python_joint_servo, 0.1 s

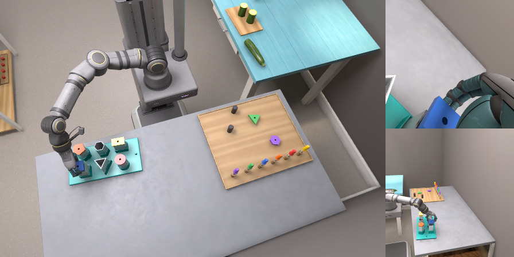R joints -87 -69 -103 62 -46 57 -33, 431 -442 949, 0 0 -100, 99 -10 0, 37, tips 10 13 104, 20 63 105, 7 64 105. Torso joints 516. Base. Camera 843 -128 1988, -38 17 -91, 33 94 4
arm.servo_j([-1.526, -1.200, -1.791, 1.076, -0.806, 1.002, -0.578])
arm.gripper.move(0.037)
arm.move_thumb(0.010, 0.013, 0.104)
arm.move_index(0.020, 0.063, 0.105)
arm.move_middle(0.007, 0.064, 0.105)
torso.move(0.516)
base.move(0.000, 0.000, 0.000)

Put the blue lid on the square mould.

arm.servo_j([-1.527, -1.214, -1.799, 1.077, -0.814, 0.985, -0.584])
arm.gripper.move(0.023)
arm.move_thumb(0.014, 0.050, 0.091)
arm.move_index(0.018, 0.044, 0.100)
arm.move_middle(0.005, 0.043, 0.097)
